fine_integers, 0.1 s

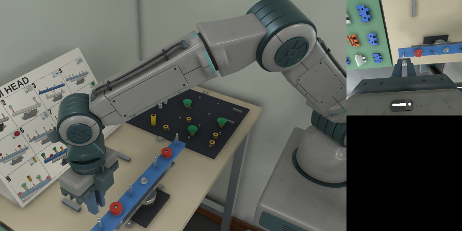R 447 462 174, 0 0 -100, 0 -100 0, 12. Base. Camera 97 761 738, 40 -69 -60, -86 -51 2
44697,46182,17374,31391,-62,8,1228,0,0,0

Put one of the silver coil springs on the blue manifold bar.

44588,46410,16253,31424,-55,33,0,1,8,1
